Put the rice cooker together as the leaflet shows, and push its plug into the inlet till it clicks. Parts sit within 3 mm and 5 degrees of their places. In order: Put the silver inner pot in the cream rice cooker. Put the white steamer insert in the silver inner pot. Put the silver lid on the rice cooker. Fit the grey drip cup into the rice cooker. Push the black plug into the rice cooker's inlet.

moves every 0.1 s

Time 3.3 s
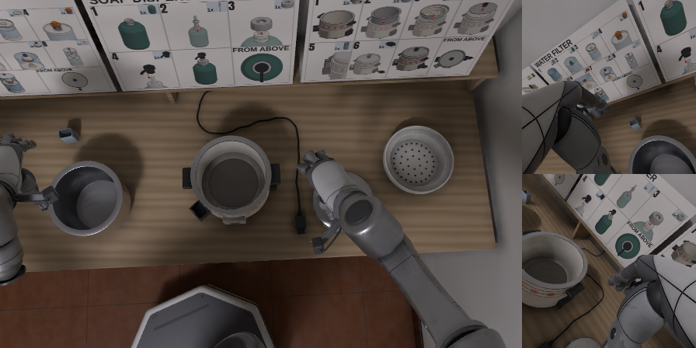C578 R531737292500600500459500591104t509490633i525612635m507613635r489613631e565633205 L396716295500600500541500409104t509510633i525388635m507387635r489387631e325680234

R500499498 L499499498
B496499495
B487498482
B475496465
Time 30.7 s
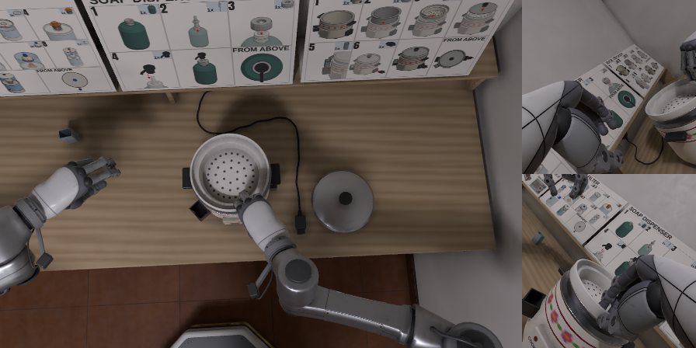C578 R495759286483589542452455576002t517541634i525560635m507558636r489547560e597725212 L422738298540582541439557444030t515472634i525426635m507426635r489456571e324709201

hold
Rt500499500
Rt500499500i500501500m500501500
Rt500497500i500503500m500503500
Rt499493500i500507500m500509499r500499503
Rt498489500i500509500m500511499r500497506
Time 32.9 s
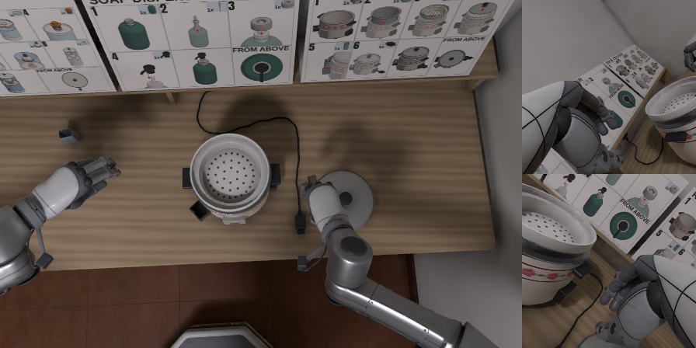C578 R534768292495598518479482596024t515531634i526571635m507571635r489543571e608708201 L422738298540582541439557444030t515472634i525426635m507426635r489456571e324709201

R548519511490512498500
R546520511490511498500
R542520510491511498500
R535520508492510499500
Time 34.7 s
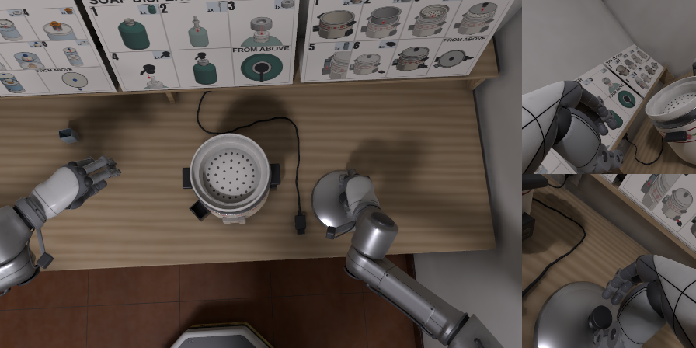C578 R557791297500600500499500600046t514520634i526582635m507582635r489543571e607712202 L422738298540582541439557444030t515472634i525426635m507426635r489456571e324709201

R500515499
R499513499501500500500
R499507499
hold
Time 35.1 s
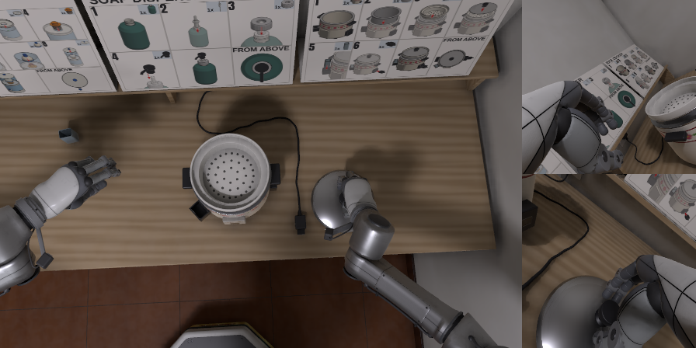C578 R557796297500600500499500600047t513519634i526582635m507583635r489543571e606715202 L422738298540582541439557444030t515472634i525426635m507426635r489456571e324709201

hold
Rt500503500i500498500m500499500
Rt501506500i500495500m500495500
Rt501509500i500492500m500492500
Rt502511500i500490500m500490500
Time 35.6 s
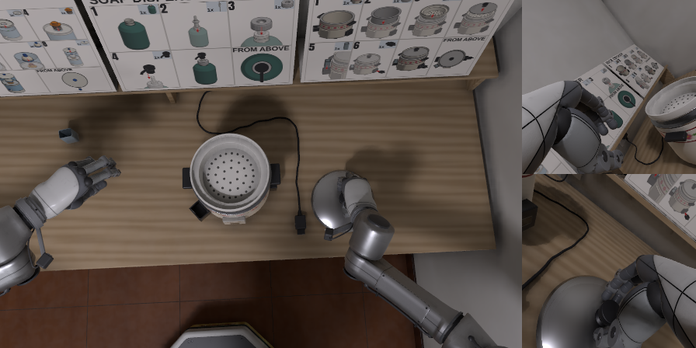C578 R557796297500600500499500600037t514525634i526578635m507578635r489543571e606715202 L422738298540582541439557444030t515472634i525426635m507426635r489456571e324709201

Rt502510500i500489500m500490500
Rt500501500i500499500m500499500
Rt500508497i499497498m500498498r500500498
Rt501520493i498492497m500493496r500500497
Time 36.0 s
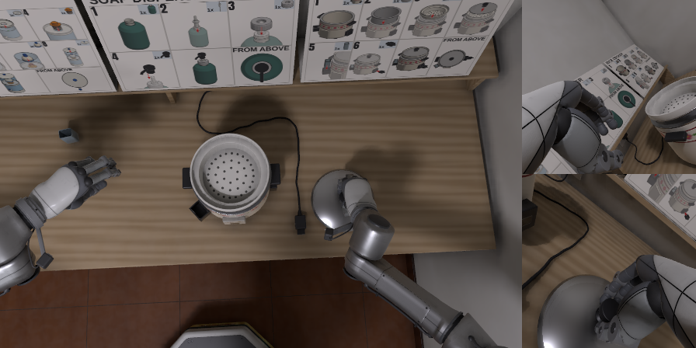C578 R557796297500600500499500600024t515531634i525571635m507572635r489543571e606715202 L422738298540582541439557444030t515472634i525426635m507426635r489456571e324709201

Rt502526490i498488496m499488495r500500497
Rt501522492r500500497
R500498499t501523491i499487496m499486495r500500497
R499491499t501523491r500500497
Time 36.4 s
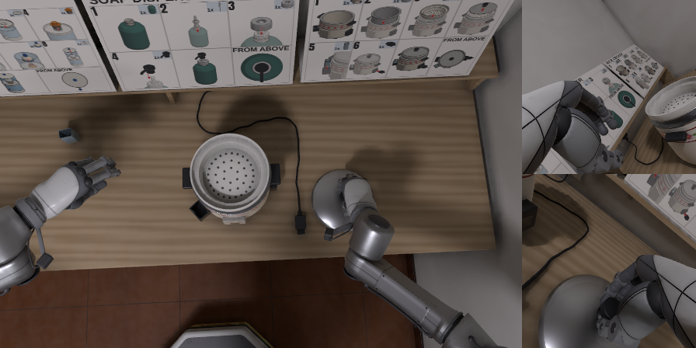C578 R557796297500600501499499600018t516536632i525568634m506571634r489544566e606715202 L422738298540582541439557444030t515472634i525426635m507426635r489456571e324709201

R498482499t501523492r500501497
R493471500500498499500t501523491r500501497
R486464500500496499500t501523491r500501497
R478457501500493499500t501523491
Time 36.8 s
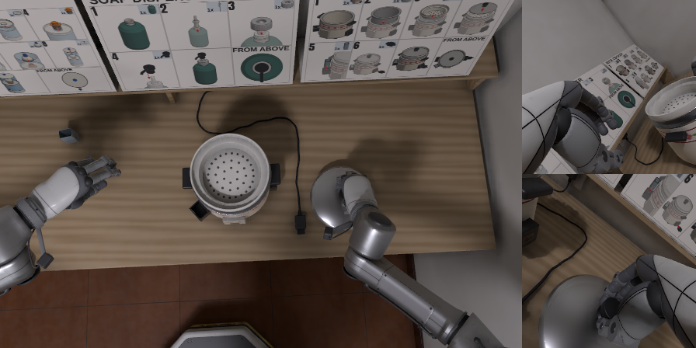C578 R554786297501600501497499600017t516536632i526568634m506570634r489545562e607710203 L422738298540582541439557444030t515472634i525426635m507426635r489456571e324709201

R472453502501491500500t500523491r500501498
R469451503501490500500t500522491
R469450503501490499500t500522491r500502499e493475515
R469449503500490499500t500522491
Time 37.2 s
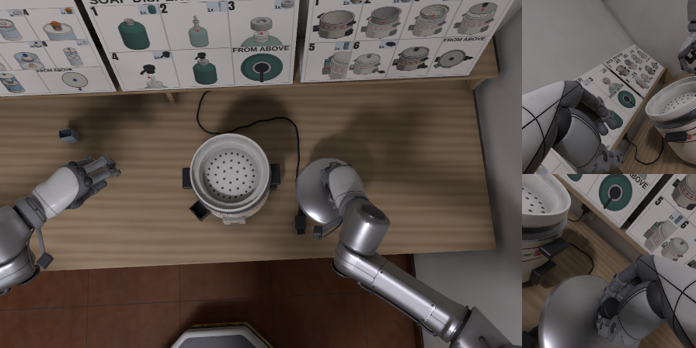C578 R543767299501600502484498599017t516536632i526568634m506570634r489546560e605701207 L422738298540582541439557444030t515472634i525426635m507426635r489456571e324709201

R469449503500490499500t500522491
R468449503501490500500t500522492
R467451503501490500500t500522492
R463455504501490500500t499522492
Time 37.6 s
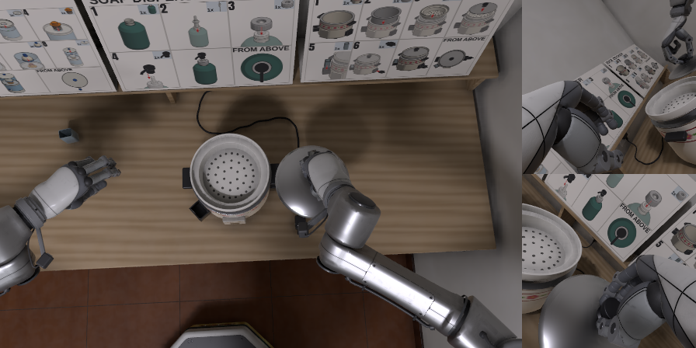C578 R530747300502600504470497595017t516536632i526568634m506570634r489547560e601692212 L422738298540582541439557444030t515472634i525426635m507426635r489456571e324709201

R458462504501489499500t499522492
R451474505501489499500t499522492
R446485506501489499500t499523492e472499533
R444497506501489499500t499523492
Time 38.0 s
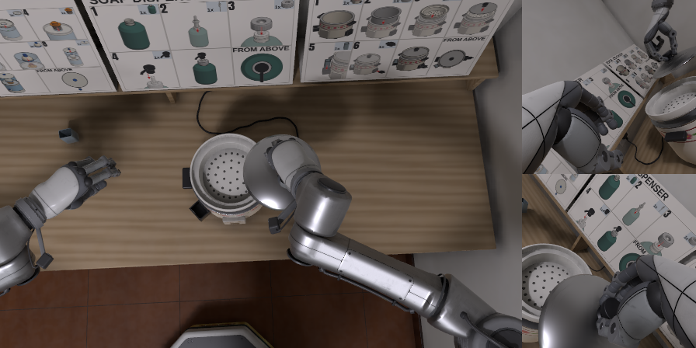C578 R511736303502600505455497589017t516536632i526567634m506570634r489547560e592690223 L422738298539582541439557444030t515472634i525426635m507426635r489456571e324709201

R444505506501490500500t499523491m501487495
R447512505501491500500t499522491
R453512505501492500500t498522491
R468513502501494500500t498522491
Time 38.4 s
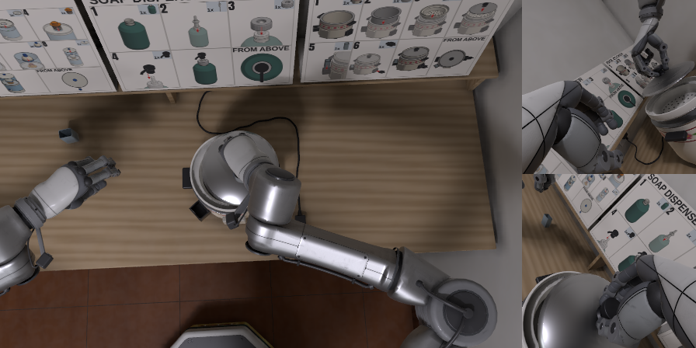C578 R489740306503600506444497583017t516536632i526567634m507570634r489547560e579694236 L422738298540582541439557444030t515472634i525426635m507426635r489456571e324709201

R484514500501496500500t498523491
R496510499t498523491
Rt498523492
R501499499501500501500t498523492
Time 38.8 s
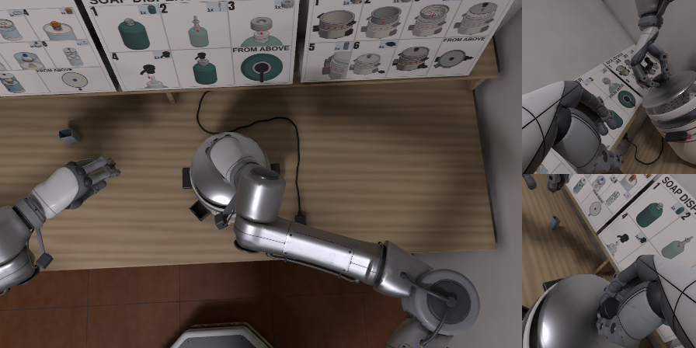C578 R484744306503600506441496581017t516536632i526567634m507570634r489547560e576697238 L422738298540582541439557444030t515472634i525426635m507426635r489456571e324709201

Rt498523492
Rt498523491
Rt498523491
Rt498522491
R502499499t498522492
Rt498522492
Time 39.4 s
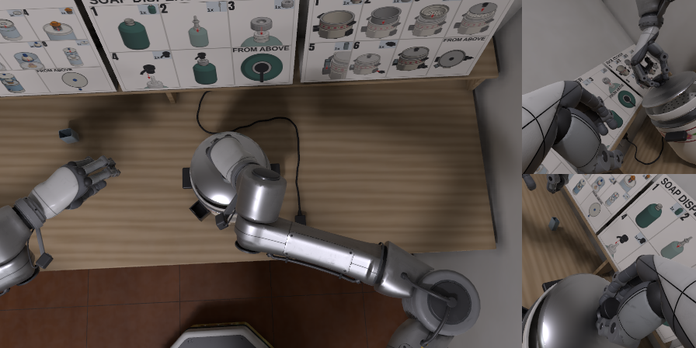C578 R484744306502600507441496580017t516536633i526567634m507570634r489547560e576697237 L422738298540582541439557444030t515472634i525426635m507426635r489456571e324709201

Rt498522492
Rt498522492
Rt498522492
Rt498522492
R501502498t498522492
R501506498499500501500t497522492
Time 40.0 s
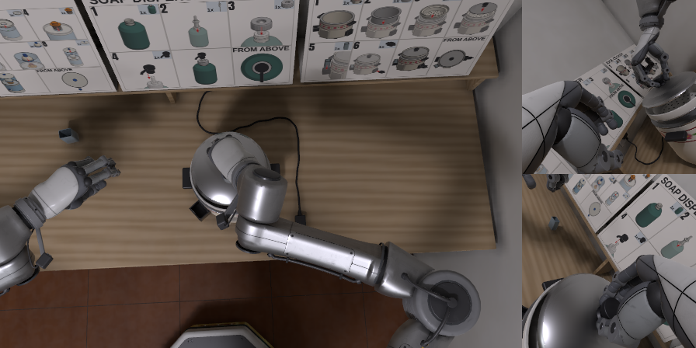C578 R485745306502600507441496581017t516536633i526567634m507570634r489547560e576698237 L422738298540582541439557444030t515472634i525426635m507426635r489456571e324709201

R502510498t497522492e499503501
R501511498499500501500t497522492
R501510498t497522492
R500510498t497522492
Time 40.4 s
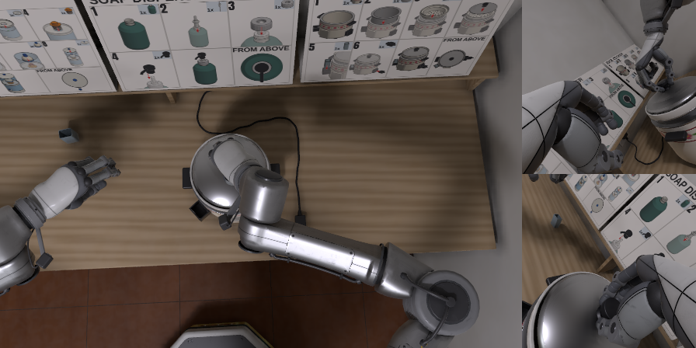C578 R485750306501600505441496581017t516535633i526567634m507570634r489547560e577699237 L422738298540582541439557444030t515472634i525426635m507426635r489456571e324709201

R501509499t497522492
R501508499t497522492
R501505499t497522492
Rt497522492
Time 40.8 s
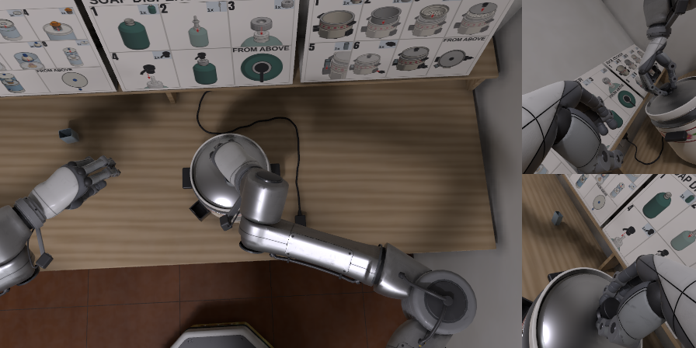C578 R485753306501600506441496581017t516535633i526567634m507570634r489547560e577702237 L422738298540582541439557444030t515472634i525426635m507426635r489456571e324709201

Rt497522492
Rt497522492
Rt497522492
R500500499t498512497i499495499m500493498 L498501501500501502500t499504500i500496500m500496500
Rt500501500i500499500m500499500 L493506504501502504500t499508500i500492500m500493500
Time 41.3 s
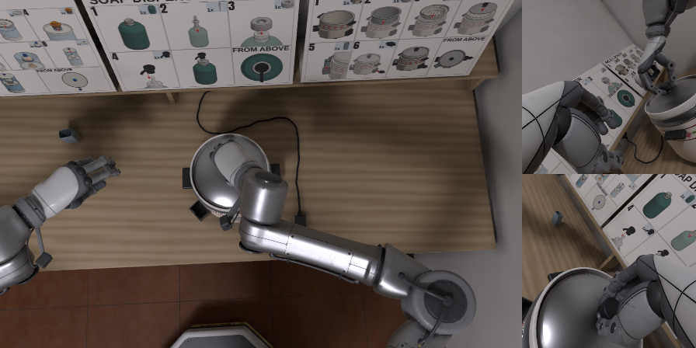C578 R485753306501600506441496581018t516535633i526568635m507570634r489547560e577702237 L421738298539583541438556445034t514474634i525424635m507424635r489456571e324708201

Rt500499500i500501500m500501500 L485512510503503508500t498510500i500490500m500490500
L477520516504505512500
Rt500499500m500501500 L471525522505507515500
Rt500499500i500501500 L467527525505507516500
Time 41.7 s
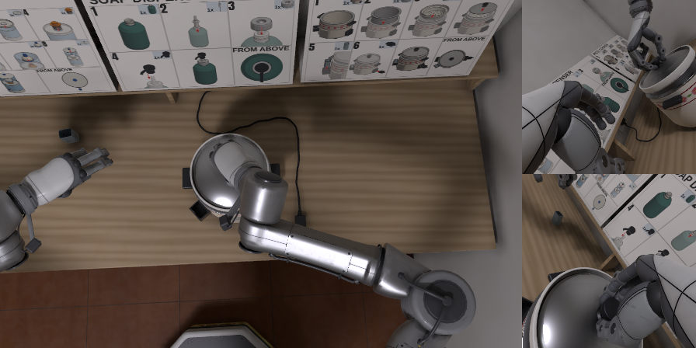C578 R485753306501600505441496581021t516534633i527569635m507572634r489547560e577702237 L411748306528586543425547454051t513483634i525416635m507415635r489456571e326697205

R501495499500500500500t499494500i500505500m500505500 L465528525506507517500
R501487499t498487501i500511500m500511500r500498505 L464529525506507518500
R503478499t497484501i500513500m500514500 L464530525506507519500
R506472498i499509501m500509501r500499506 L464530525505507519500
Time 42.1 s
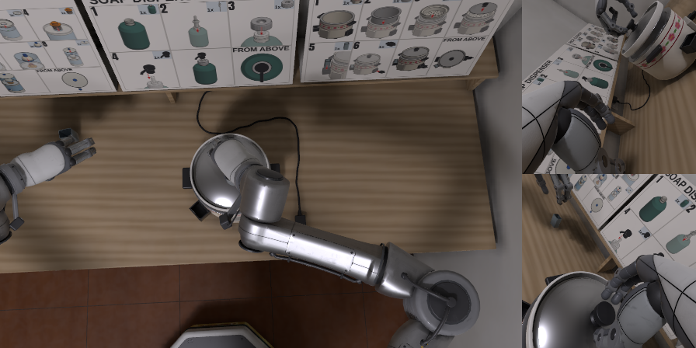C578 R486748306501600505441496581048t513519634i527582635m507585635r489545565e577699237 L395760317511587549411530466051t513483634i525416635m507415635r489456571e333684213

R517474498t499496500i499503500m500501500r500499506 L465531524505507519500
R533481498t500501500i499500500m500497500 L466530524506507518500
R548489498r500499503 L467531523506507517500
R555493498r500499502e530487473 L470530522505506516500
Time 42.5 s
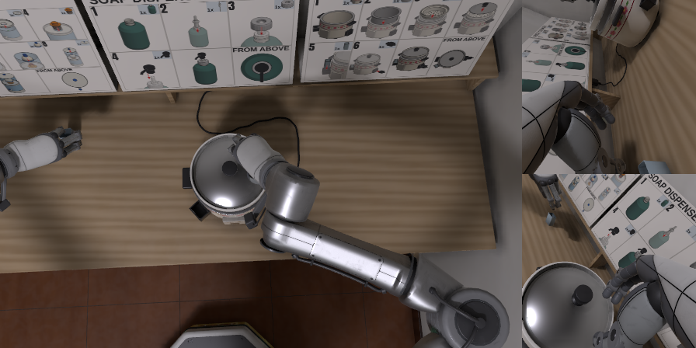C578 R500741305501600506441496581048t513518634i525583635m507583635r489544570e585694231 L380773328496584555403510477051t513483634i525416635m507415635r489456571e342686222

R558495497 L477528518504505514500
R559494498 L487523513503502509500
R559494498 L495515506502501504500
R559495498 L499507501
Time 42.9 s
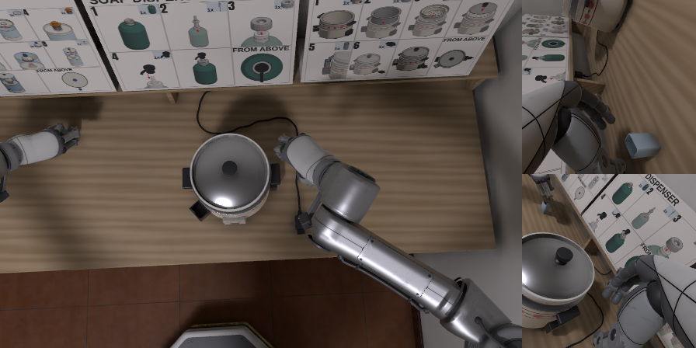C578 R524739305501600506441496581048t513519634i525583635m507583635r489543571e597689218 L375781333489581558402500481051t513483634i525416635m507415635r489456571e347693227

R557495497
R554495497
R545495498
R532496499e505493490
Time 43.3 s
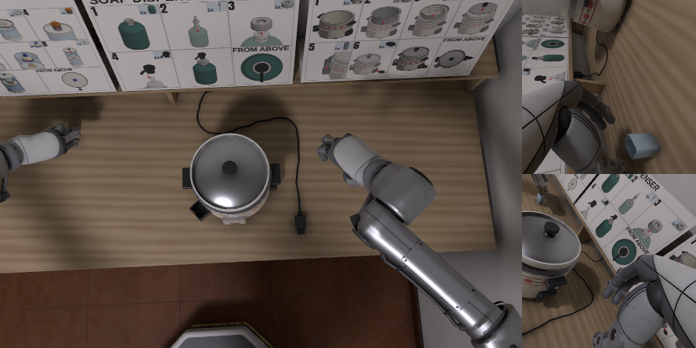C578 R544738305501600506441496581048t513519634i525583635m507583635r489543571e604685207 L375782333489581558402500481051t513483634i525416635m507415635r489456571e347694227

R518498499
R507498499
hold
hold
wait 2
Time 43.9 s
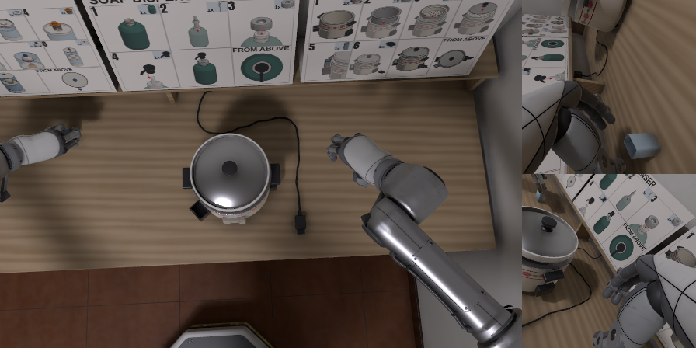C578 R548737305501600505441496581048t513519634i525583635m507583635r489543571e605683205 L375782333489581558402500481051t513483634i525416635m507415635r489456571e347694227

hold
R498499498
hold
hold
hold
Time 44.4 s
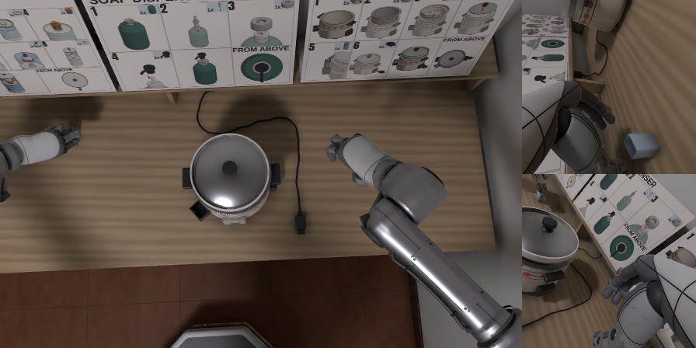C578 R547737304501600505441496581048t513519634i525583635m507583635r489543571e605683205 L375782333489581558402500481051t513483634i525416635m507415635r489456571e347694227

L499504500500499500500
L499510502
L499515504500498500500
L499517506
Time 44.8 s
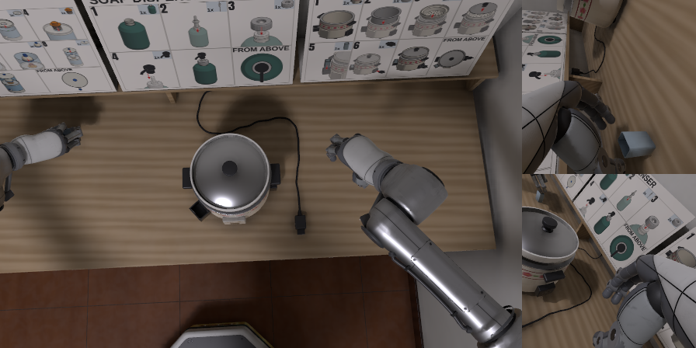C578 R547737305501600505441496581048t513519634i525583635m507583635r489543571e605683205 L374786335488581557402500479051t513483634i525416635m507415635r489456571e349697228

L499518505
L498516504500499501500
L499514503
L499510503
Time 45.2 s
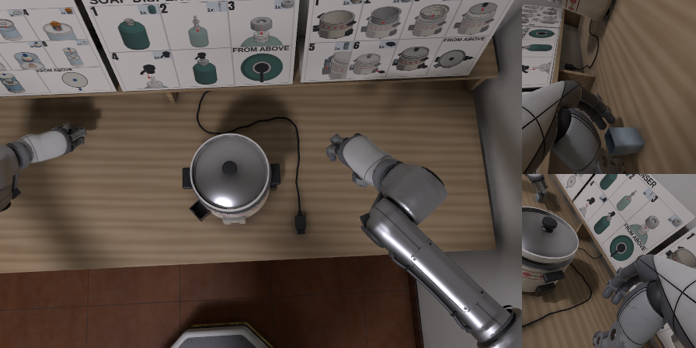C578 R547737305501600505441496581048t513519634i525583635m507583635r489543571e605683205 L374793337487581557402500479051t513483634i525416635m507415635r489456571e352704230

L500506501
hold
hold
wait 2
Lt500497500i500502500m500501500
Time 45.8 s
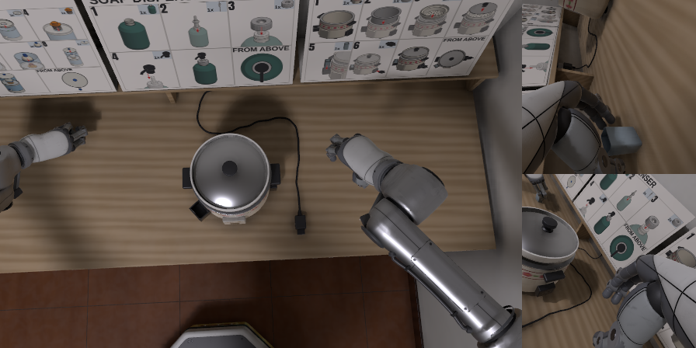C578 R547737304501600505441496581048t513519634i525583635m507583635r489543571e605683205 L374794338487581557402499478051t513483634i525416635m507415635r489456571e353706231

Lt501494500i500505500m500505500
Lt501491500i500508500m500508500
Lt502490500i500510500m500510500
Lt501494500
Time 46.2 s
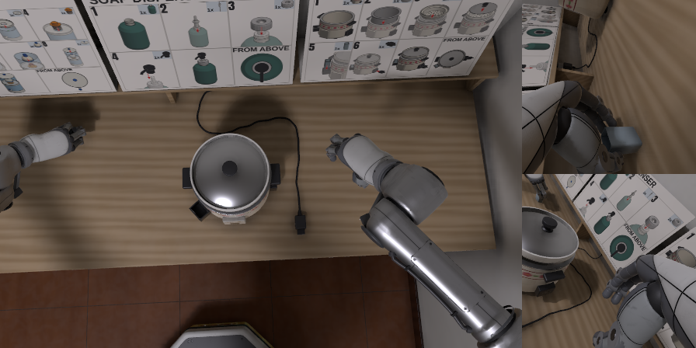C578 R547737305501600505441496581048t513519634i525583635m507583635r489543571e605683205 L374794338487581557402499478032t515473634i525425636m507425635r489456571e353706231

Lt500494499i500503499m500503499r500500499
Lt501483495i499508498m500507497r500500497
Lt503472490i499513496m500512495
L500498498t502472490i498514496m499513495r500500497
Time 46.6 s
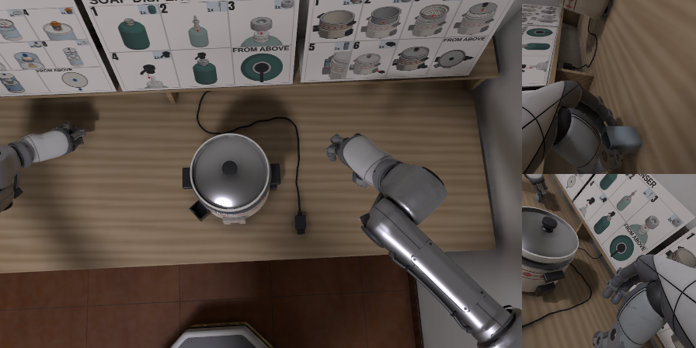C578 R547737305501600505441496581048t513519634i525583635m507583635r489543571e605683205 L374794338487581557402499478028t515470633i526426635m507425635r489456568e353706231

L500492497t502472491i498516496m499515495r500500497
L501484495500501500500t502473491r500500497
L506478490501503500500t502473490r500500497
L514477485501505500500t502472490m500513495r500499497
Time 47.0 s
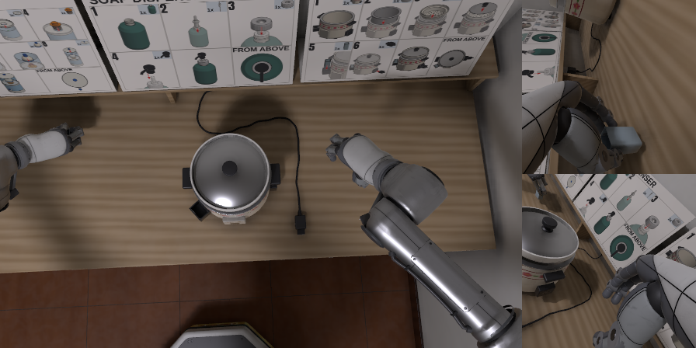C578 R547737305501600505441496581048t513519634i525583635m507583635r489543571e605683205 L376788335488580558402499481028t515471634i525426635m506426635r489456564e351701230

L526480478502509500500t502473491i499515496r500499497
L536485473503512501500t502474491r500499497
L541488469504515501500t502474491i498514496r500499498
L543489468504516501500t502475492m499512496
